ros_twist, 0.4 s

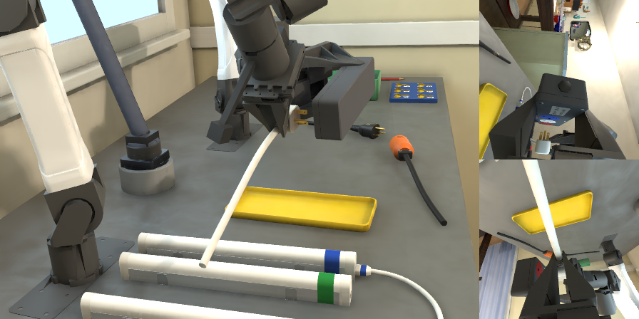R 290 -100 157, 6 61 -79, -100 9 -1, 13. L 377 60 192, 81 -59 -4, -4 -13 99, 62. Camera 529 -832 404, -36 87 -35, 93 36 -6

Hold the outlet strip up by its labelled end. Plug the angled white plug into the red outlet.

right_twist: {linear: {x: 0.025, y: 0.000, z: -0.001}, angular: {x: 0.02, y: -0.04, z: 0.01}}
right_gripper: {position: 0.003}
left_twist: {linear: {x: 0.000, y: 0.000, z: 0.000}, angular: {x: 0.00, y: 0.00, z: 0.00}}
left_gripper: {position: 0.052}
